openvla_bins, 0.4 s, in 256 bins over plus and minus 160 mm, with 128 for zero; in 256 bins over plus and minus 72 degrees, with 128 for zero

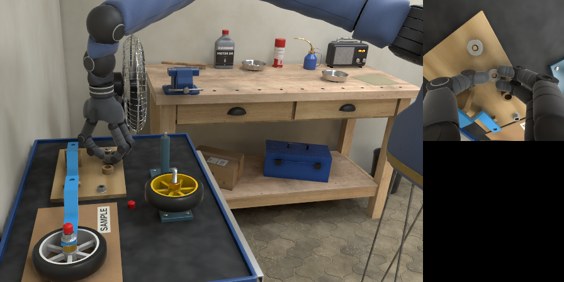R -280 48 1129, -3 92 40, 93 17 -32, 12, tips 0 -19 158, 15 15 159, -15 15 159. Camera 531, 5 -92 -40

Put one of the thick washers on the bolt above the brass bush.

129 120 124 128 128 128 0 128 128 128 128 127 128 128 126 128
